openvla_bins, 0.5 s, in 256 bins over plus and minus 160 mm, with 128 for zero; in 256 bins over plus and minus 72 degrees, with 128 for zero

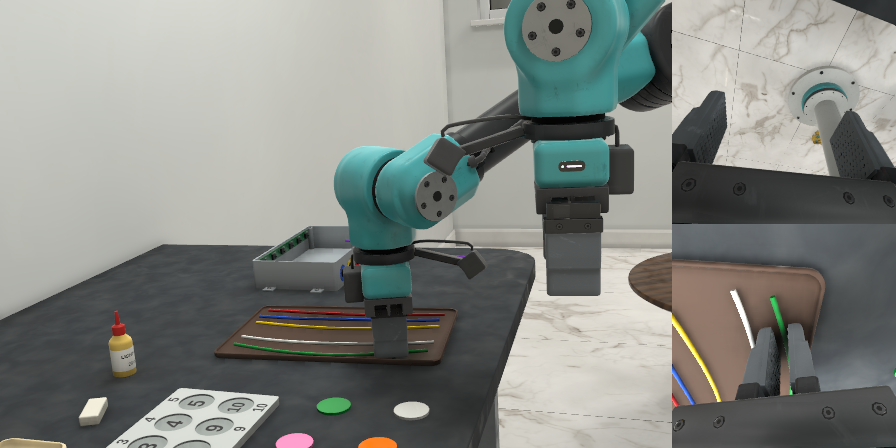R 63 139 898, 8 97 21, -3 22 -98, 12. L 192 31 634, 8 97 21, 23 -23 95, 94. Camera 350, -8 -97 -21

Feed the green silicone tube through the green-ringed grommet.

117 128 131 128 132 129 31 128 128 128 128 128 128 255
